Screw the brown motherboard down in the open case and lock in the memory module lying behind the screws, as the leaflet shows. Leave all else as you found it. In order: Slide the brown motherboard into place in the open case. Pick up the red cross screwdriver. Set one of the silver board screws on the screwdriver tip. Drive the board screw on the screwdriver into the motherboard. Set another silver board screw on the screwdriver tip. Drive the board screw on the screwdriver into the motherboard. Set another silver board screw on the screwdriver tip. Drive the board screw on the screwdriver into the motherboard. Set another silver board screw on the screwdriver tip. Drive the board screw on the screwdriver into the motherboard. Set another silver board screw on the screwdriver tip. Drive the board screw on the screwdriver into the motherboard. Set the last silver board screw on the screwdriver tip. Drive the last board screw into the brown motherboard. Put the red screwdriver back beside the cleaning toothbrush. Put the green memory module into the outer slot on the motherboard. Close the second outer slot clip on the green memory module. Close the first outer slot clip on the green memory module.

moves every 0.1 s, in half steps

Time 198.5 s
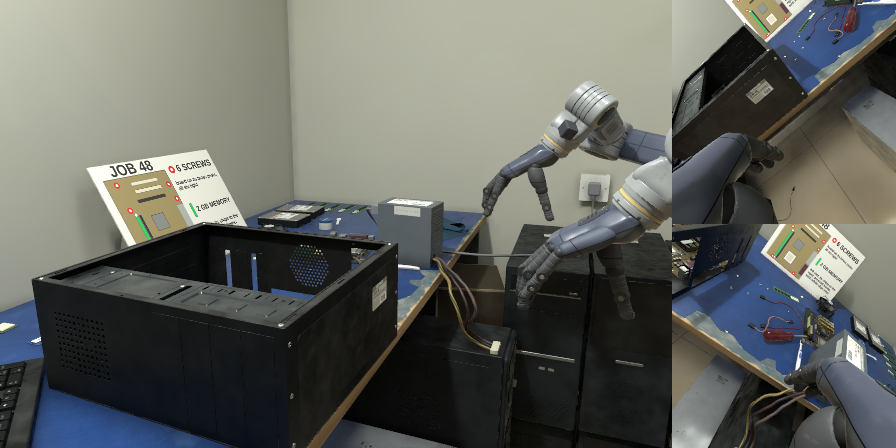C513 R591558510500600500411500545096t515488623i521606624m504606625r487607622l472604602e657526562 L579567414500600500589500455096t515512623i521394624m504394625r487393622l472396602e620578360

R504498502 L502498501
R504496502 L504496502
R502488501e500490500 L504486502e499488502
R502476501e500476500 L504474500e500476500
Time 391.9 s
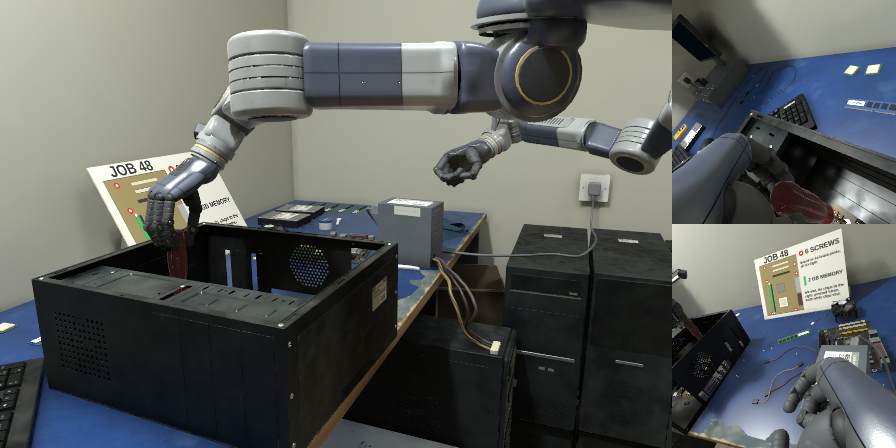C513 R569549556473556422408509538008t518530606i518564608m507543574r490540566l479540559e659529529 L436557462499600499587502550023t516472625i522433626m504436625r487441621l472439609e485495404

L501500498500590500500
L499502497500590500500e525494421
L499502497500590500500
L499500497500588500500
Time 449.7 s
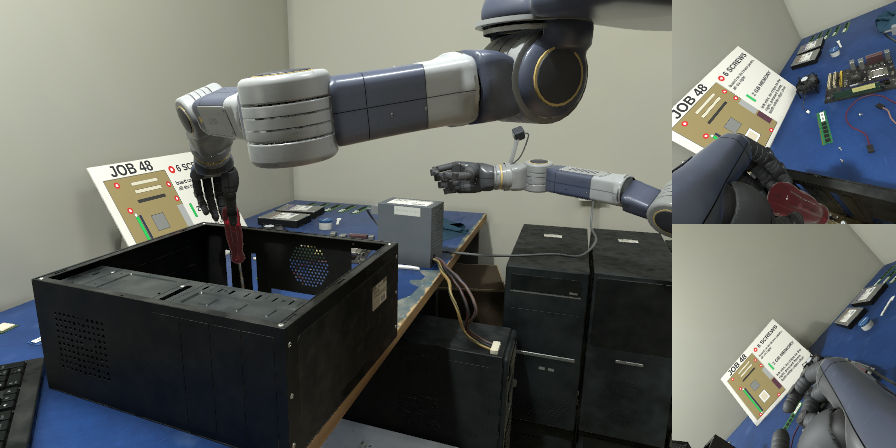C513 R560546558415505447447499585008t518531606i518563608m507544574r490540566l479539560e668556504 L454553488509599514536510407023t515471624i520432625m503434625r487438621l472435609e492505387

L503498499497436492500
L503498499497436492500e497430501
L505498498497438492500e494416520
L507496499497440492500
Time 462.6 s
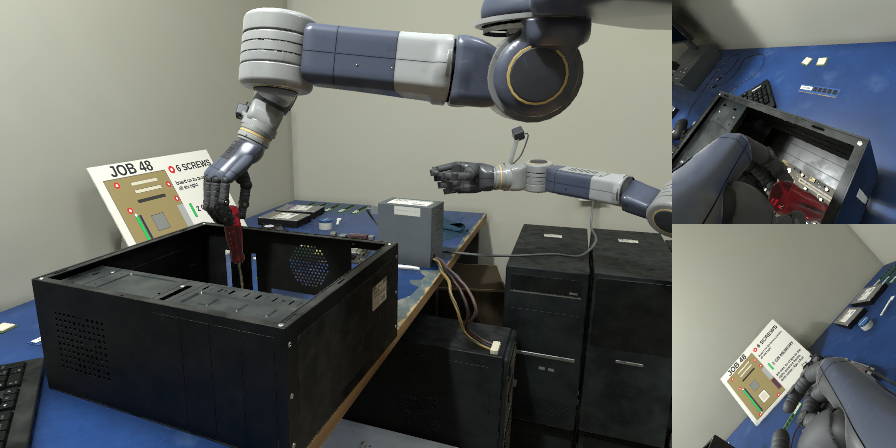C513 R559546558415505447447499585008t518531606i518563608m507544574r490540566l479539560e667556504 L453553489507599511577488563022t518471624i520432625m503435625r487438621l472435609e486487421

L503498499492392485500
L504500500494396486500
L504500497494402486500e525526585
L504502497496418487500
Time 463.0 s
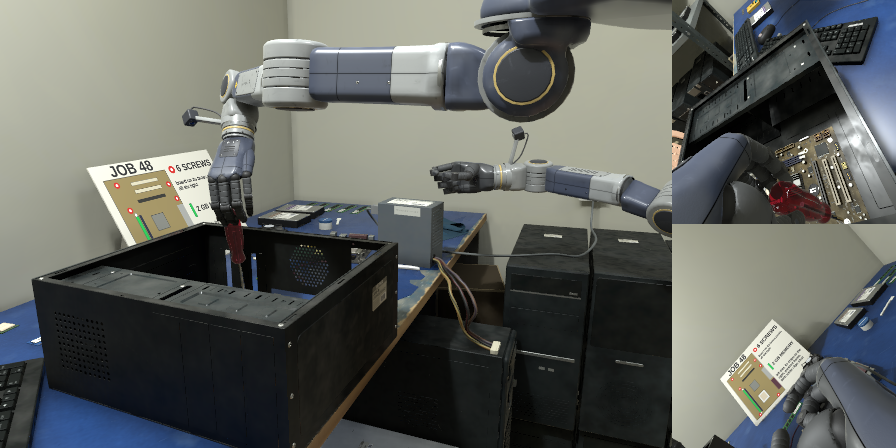C513 R559546558415505447447499585008t518531606i518563608m507544574r490540566l479539560e668556504 L453553489509599512509487599022t517471624i520432625m503435625r487438621l472435609e489493441

L505508498497454494500t502463483
L505512498498486499500
L503510499
L503506499
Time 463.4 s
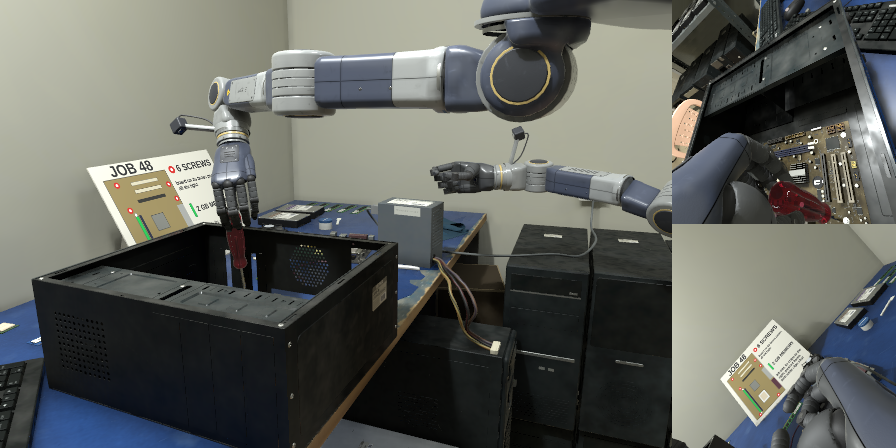C513 R560546558415505447447499585008t518531606i518563608m507544574r490540566l479539560e668556504 L454556490509599512496488599023t516471624i520432625m503435625r487438621l472435609e492496447

hold
hold
hold
L502498496t501463483
L500500496
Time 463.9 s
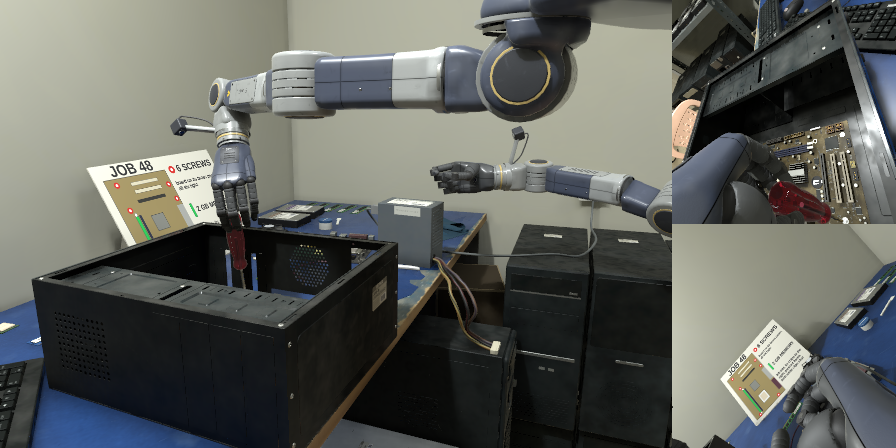C513 R560546558415505447447499585008t518531606i518563608m507544574r490540566l479539560e668556504 L453556489509599512496488599023t515471624i521432625m503435625r487438621l472435609e492496447

L502502496
L504502497
L503502499
L503502499
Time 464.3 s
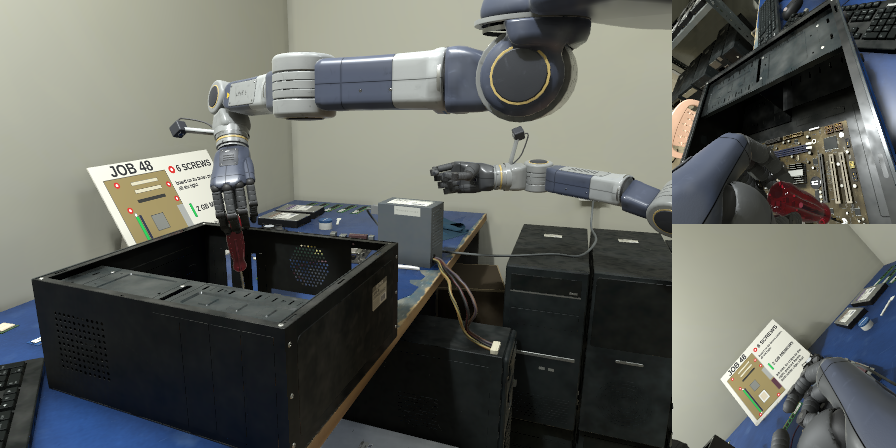C513 R559546558415505447447499585008t518531606i518563608m507544574r490540566l479539560e668556504 L453557489509599512496488599023t513471624i521432625m503434625r487438621l472435609e492497447

hold
hold
Re498500504 L508500497503532506500e488488471
L511500497505564512500
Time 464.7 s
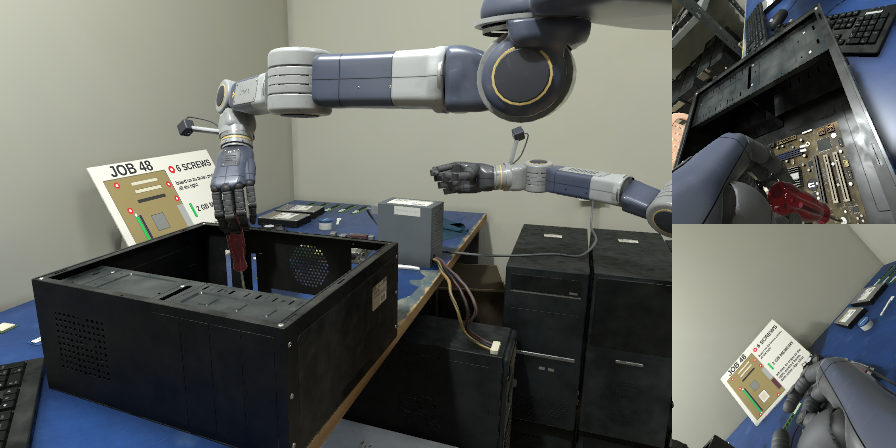C513 R559547558415505447447499585008t518531606i518563608m507544574r490540566l479539560e668556504 L454557489507599512513487598023t513471624i521432625m503434625r487438621l472435609e490496444

L510500494504578513500t505463483m502513495
L506500497505586512500e483480433
L504500497505588512500
L502500496505588512500e490484429
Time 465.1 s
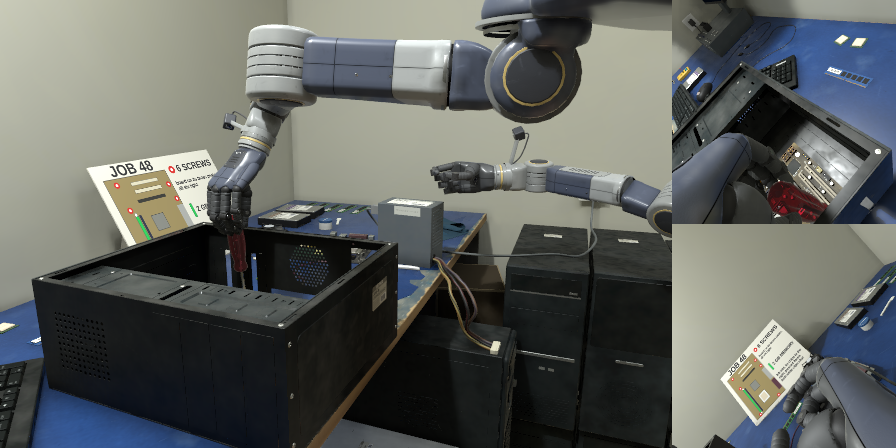C513 R560546558415505447447499585008t518531606i518563608m507544574r490540566l479539560e668556504 L455557489506599512572487569023t513471624i521432625m504434625r487438621l472435609e486491428

L502500496505588512500
L502500496505586512500e499486420
L502500496506586510500
L502500496506588510500t506463483e508498421
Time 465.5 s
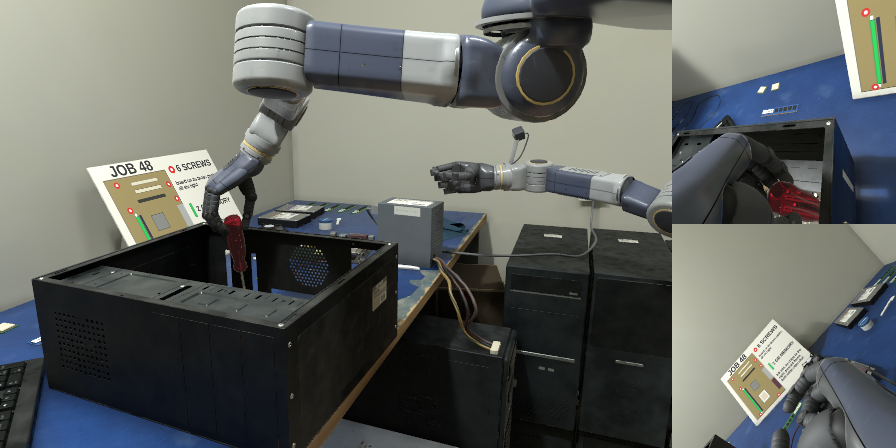C513 R560546558415505447447499585008t518531606i518563608m507544574r490540566l479539560e667556504 L454557488506599512599493508023t513471624i521432625m504434625r487438621l472435609e486488410

L501500498505588512500
L501500498505586512500e515506429
L501500498506580510500
L501502498505574507500e513500457
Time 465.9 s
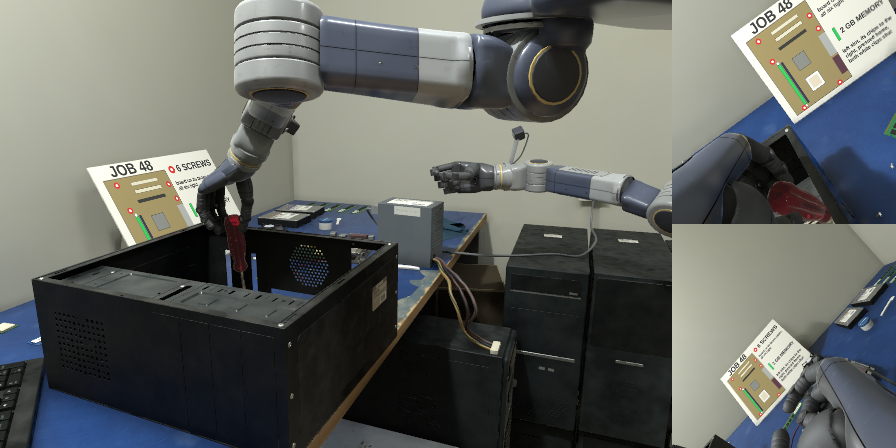C513 R560546558415505447447499585008t518531606i518563608m507544574r490540566l479539560e667556504 L455557488505599511584502446023t514471624i521432625m504434625r487438621l472435609e489489393

L501502498505568507500
L499500497504562509500
L498500499503558506500
L496500498503558506500
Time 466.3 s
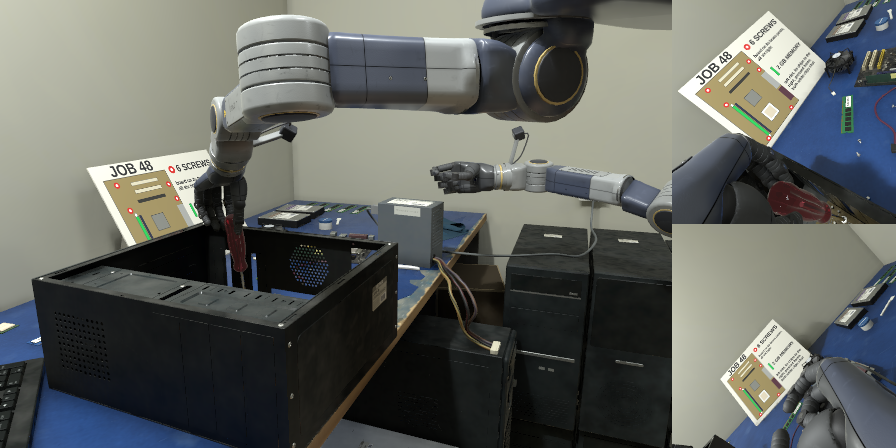C513 R560546558415505447447499585008t518531606i518563608m507544574r490540566l479539560e667556504 L454557489505599512550508414023t515471624i521432625m504434625r487438621l472435609e491494387

L498500499504564509500e504594505
L501500498504570509500e506610523
L503500499504576509500
L503500499503584511500
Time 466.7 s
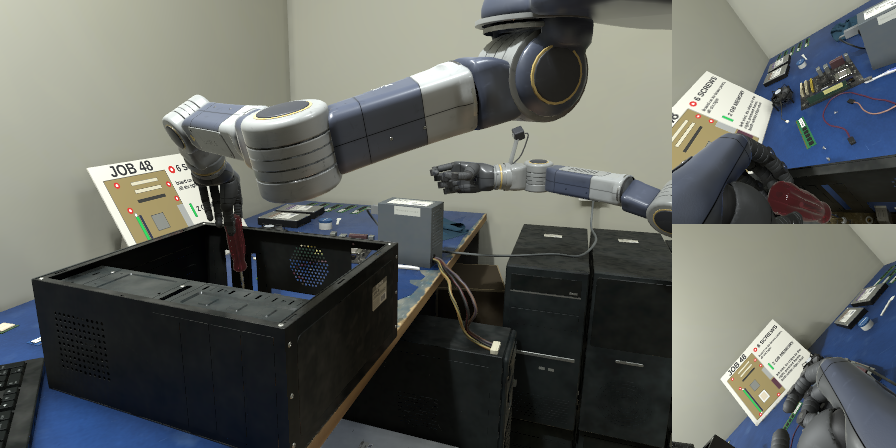C513 R559546558415505447447499585008t518531606i518563608m507544574r490540566l479539560e667556504 L454557488505599513497513401023t515471624i521432625m504434625r487438621l472435609e492514391

L502500501504588513500
L502500501505588512500
L504498502504564509500
L504498502502528505500t506463483
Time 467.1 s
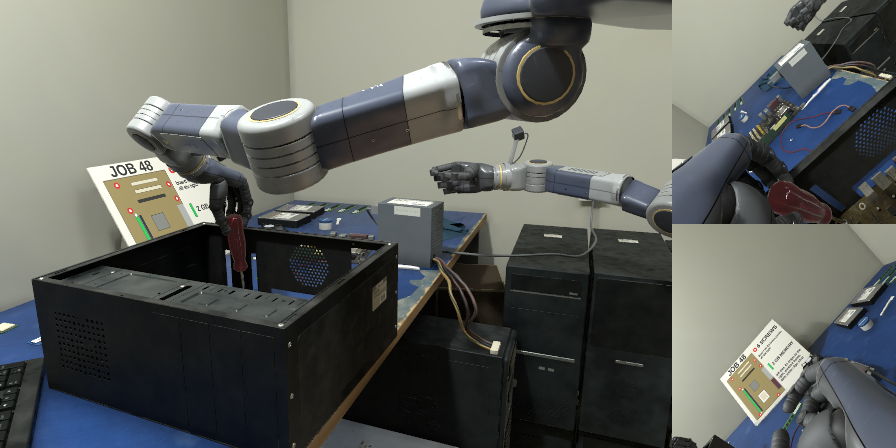C513 R559546558415505447447499585008t518531606i518563608m507544574r490540566l479539560e667556504 L454557489506599514446515418023t515471624i521432625m504434625r487438621l472435609e488514408

hold
hold
hold
L501492498
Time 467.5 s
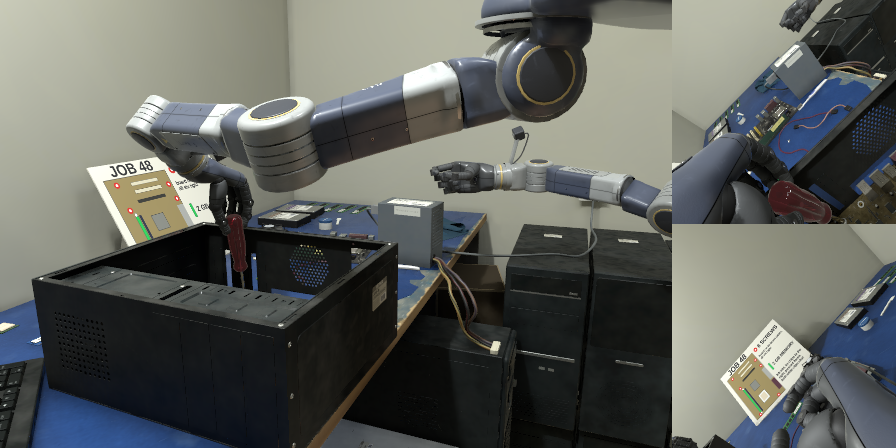C513 R559546558415505447447499585008t518531606i518563608m507544574r490540566l479539560e668556504 L454557489505599514445514418023t516471624i521432625m504434625r487438621l472435609e488514409

L502484496498494499500
L502478496496456495500e506494449
L501476494494414490500e519500408
L504482493496404487500e518488413
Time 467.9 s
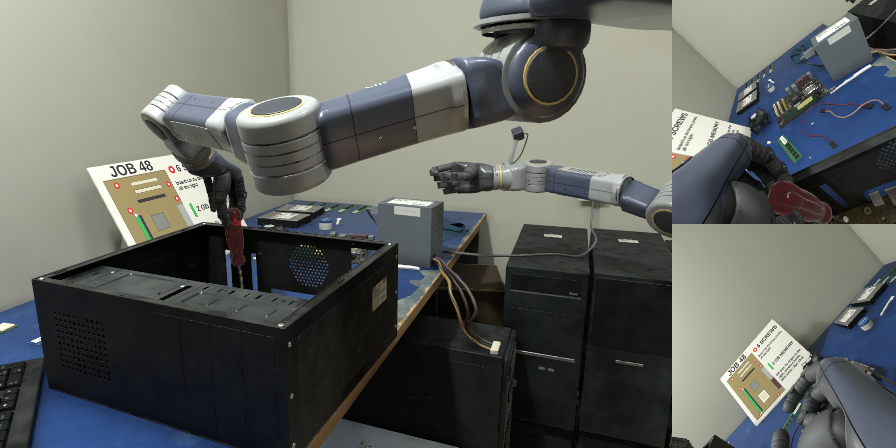C513 R559546558415505447447499585008t518531606i518563608m507544574r490540566l479539560e668556504 L453553488505599512485513402023t516471624i521432625m504434625r487438621l472435609e489513398

L506490497498412487500e515470431
L505496498497420492500e510456451
L504498502497428492500
L504498502497434492500
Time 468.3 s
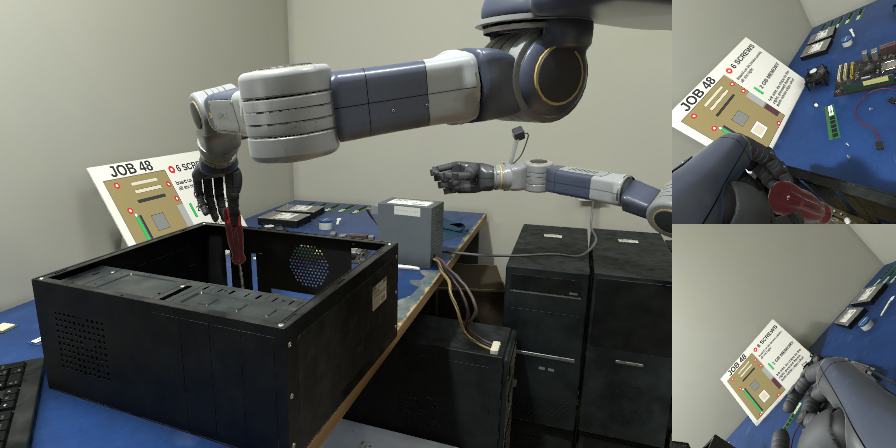C513 R559546558415505447447499585008t518531606i518563608m507544574r490540566l479539560e668556504 L454553488505599512542509410023t516471624i521432625m504434625r487438621l472435609e492504386

L504498500497436492500e495430502
L505496498496436491500e492422520
L505496498497434489500
L504498500498434490500
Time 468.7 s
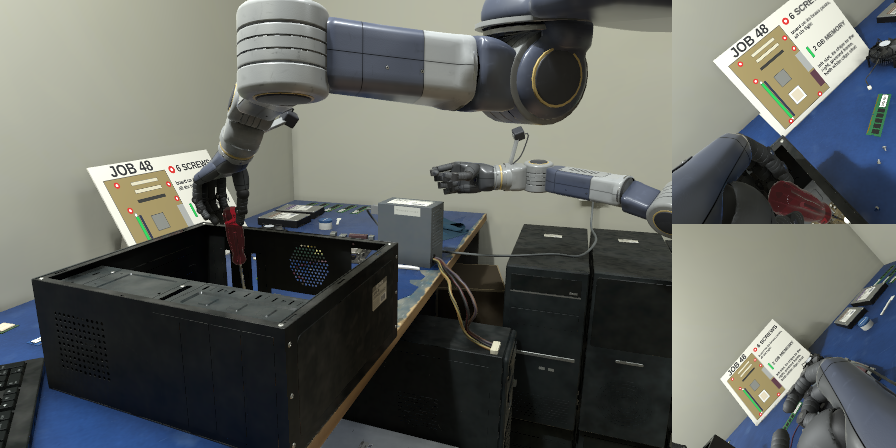C513 R560546558415505447447499585008t518531606i518563608m507544574r490540566l479539560e668556504 L454553488506599512580502441023t516471624i521432625m504434625r487438621l472435609e491490389

L504496500496426491500
L504496500494412490500e481480571
L504498502495404488500e482482587
L504498502495398488500
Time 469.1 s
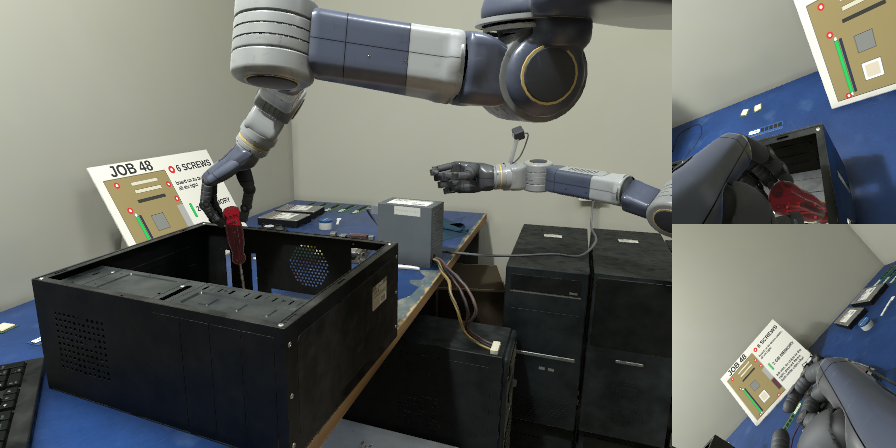C513 R559546558415505447447499585008t518531606i518563608m507544574r490540566l479539560e667556504 L454553488506599512600494504023t516471624i521432625m504434625r487438621l472435609e487486403

L504498502494392486500e490504610
L505498503492390485500
L506498501492392485500e504518608
L506498501493392483500
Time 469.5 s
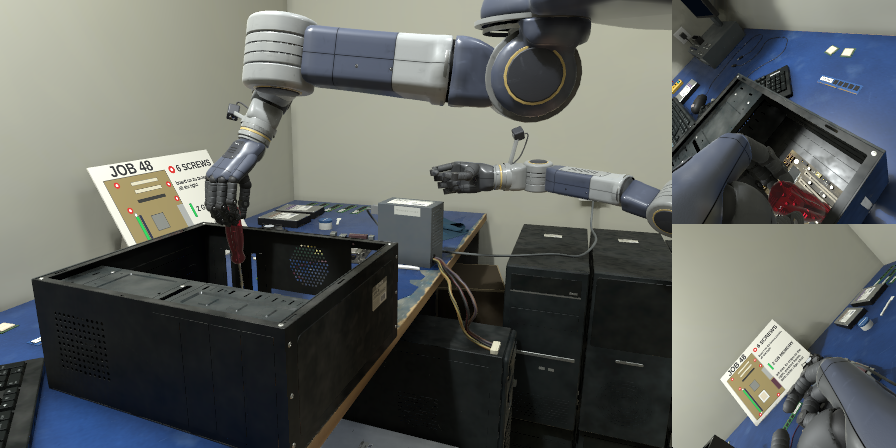C513 R559546558415505447447499585008t518531606i518563608m507544574r490540566l479539560e668556504 L454553489506599512563487576023t516471624i521432625m504434625r487438621l472435609e486488425

L504498500495394484500
L504500500494400486500e524524587
L504502500495414488500
L504506500497450494500
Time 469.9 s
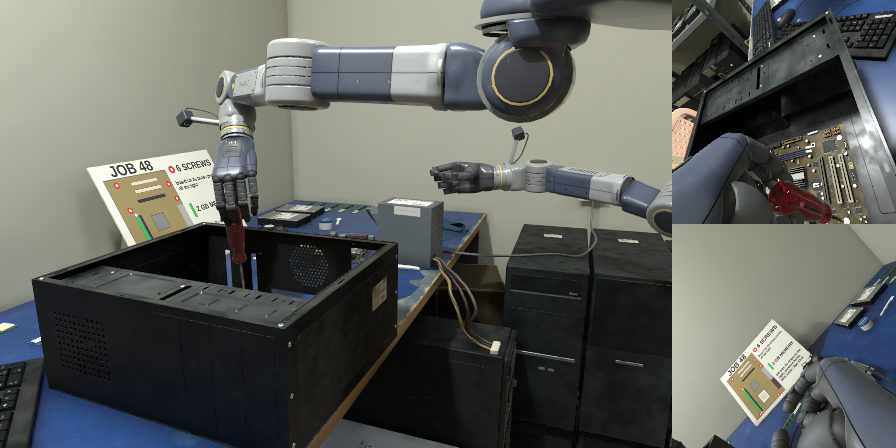C513 R559546558415505447447499585008t518531606i518563608m507544574r490540566l479539560e668556504 L454553489507599512498488599023t516471624i521432625m504434625r487438621l472435609e490493443

L505512498
L505510498
L504506497
L503502499
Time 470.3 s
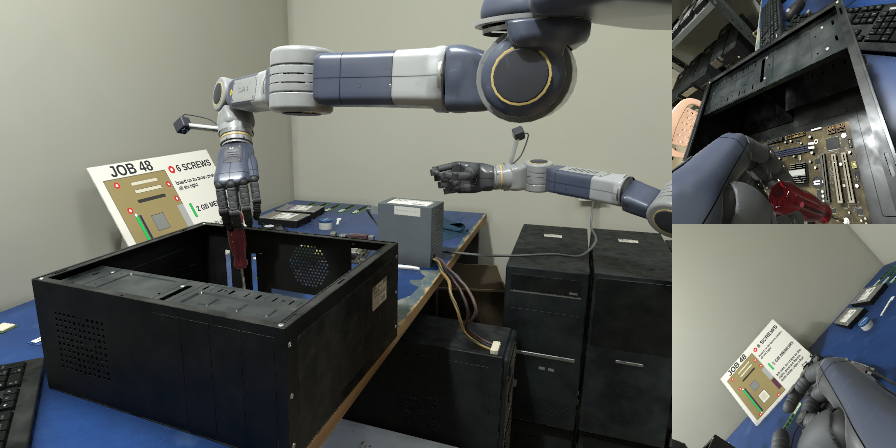C513 R560546558415505447447499585008t518531606i518563608m507544574r490540566l479539560e668556504 L454556489507599512496488599023t516471624i521432625m504434625r487438621l472435609e491495445

L503500499
hold
hold
L504498497
L505500496
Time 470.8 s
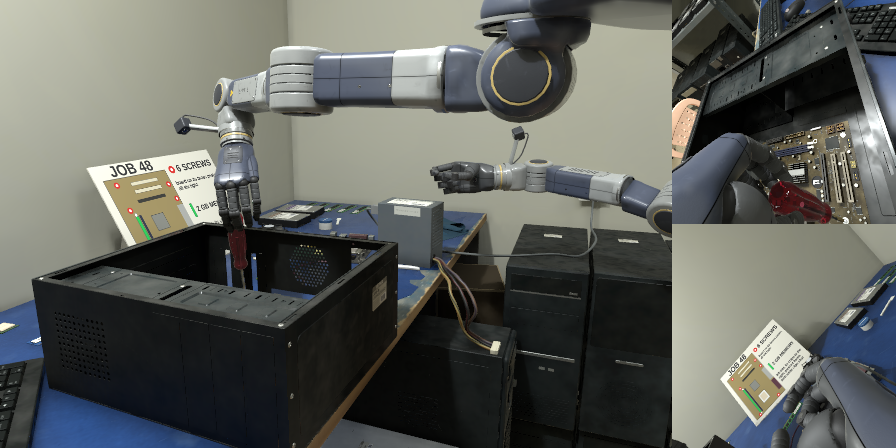C513 R559546558415505447447499585008t518531606i518563608m507544574r490540566l479539560e668556504 L455556490507599512496488599023t516471624i521432625m504434625r487438621l472435609e491495445

L504502497
L504502500
L504502500
L504502497
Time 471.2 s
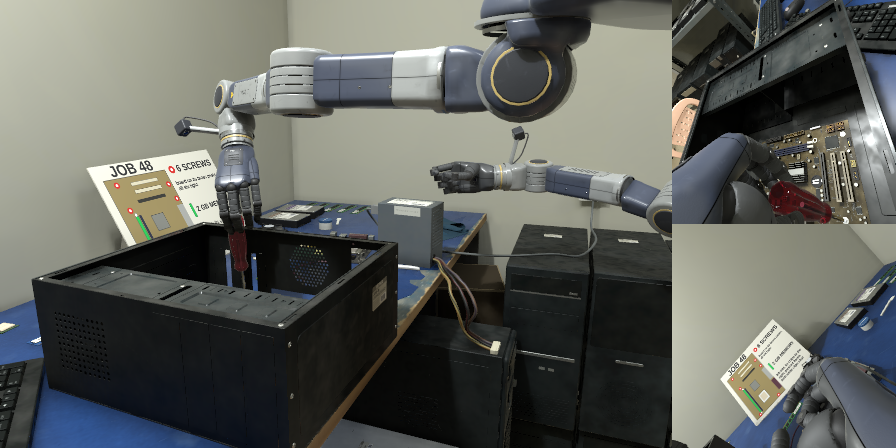C513 R559546558415505447447499585008t518531606i518563608m507544574r490540566l479539560e668556504 L455557490507599512496488599023t516471624i521432625m504434625r487438621l472435609e491496445

hold
hold
hold
L503500499503538504500
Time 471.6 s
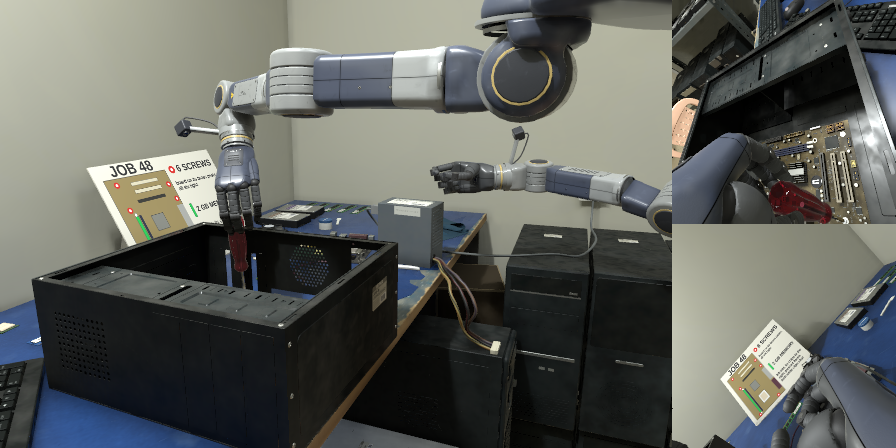C513 R560546558415505447447499585008t518531606i518563608m507544574r490540566l479539560e668556504 L455557490507599512500488599023t516471624i521432625m504434625r487438621l472435609e491496445

L501500498503576508500t503463483e483480451
L503500495503588511500
L505500496505588512500
L503500495505586512500e488476428
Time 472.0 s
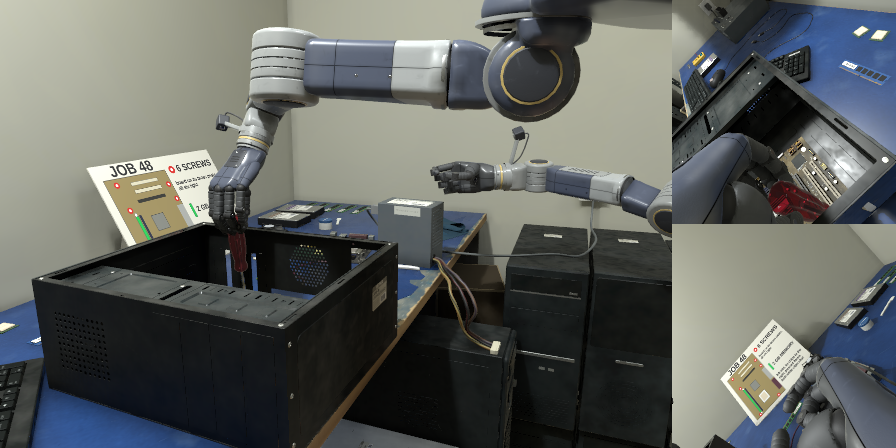C513 R560546558415505447447499585008t518531606i518563608m507544574r490540566l479539560e668556504 L455557489506599511563487577023t515471624i521432625m504434625r487438621l472435609e487492431

L503500495505586512500
L502502496505588512500e495484423
L502500496506588510500
L502500496506586510500e504492419
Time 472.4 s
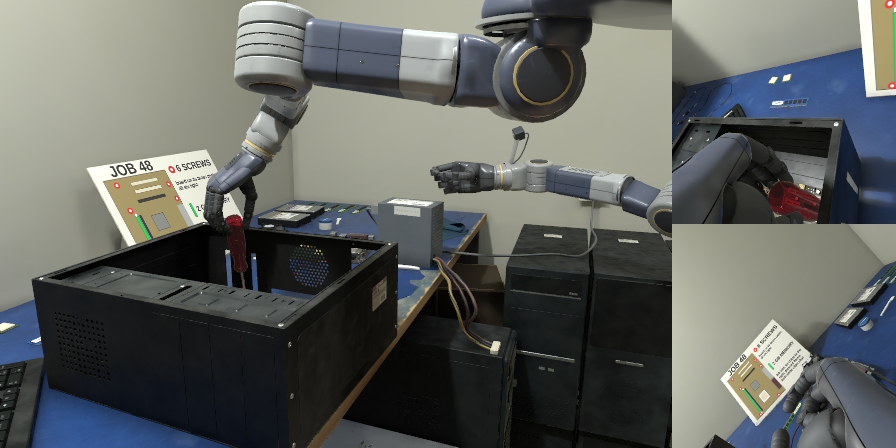C513 R560546558415505447447499585008t518531606i518563608m507544574r490540566l479539560e668556504 L455557489506599511598492520023t515471624i521432625m504434625r487438621l472435609e486487413

L502502496505586512500
L502502496505588512500e512504425
L501500498506586510500
L501502498506578510500e515506440
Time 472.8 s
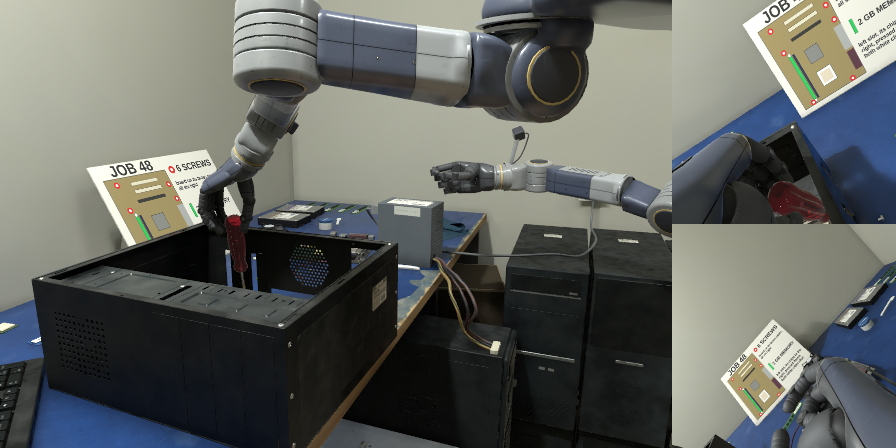C513 R560546558415505447447499585008t518531606i518563608m507544574r490540566l479539560e668556504 L455557488505599511589501455023t515471624i521432625m504434625r487438621l472435609e488487396

L501502498504572509500e512502459
L499502497503566506500
L498502499503560506500
L498500499505558507500
